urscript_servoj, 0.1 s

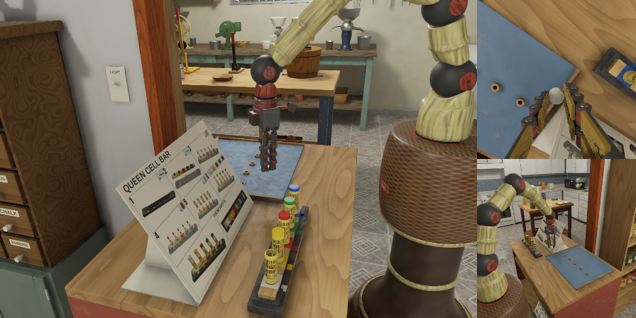R joints -9 21 28 85 -1 46 -6, 631 93 123, 0 -1 -100, -27 96 -1, 26. Torso joints 263. Base. Camera 750 1093 595, -3 -91 -42, -100 5 -4
servoj([-0.1575, 0.3590, 0.4932, 1.4793, -0.0141, 0.8064, -0.1086])
rq_move(205)
set_torso([0.263])
set_base([0.000, 0.000, 0.0000])

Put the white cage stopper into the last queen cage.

servoj([-0.2427, 0.3885, 0.4711, 1.4352, -0.0041, 0.8423, 0.0918])
rq_move(221)
